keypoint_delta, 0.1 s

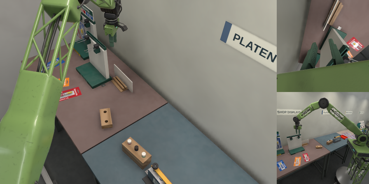R -134 787 1147, -1 100 1, -26 0 -97, 36. Base. Camera 1844, 1 72 70, 100 -1 0

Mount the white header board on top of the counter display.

R521528475515500494487500506 B500500500
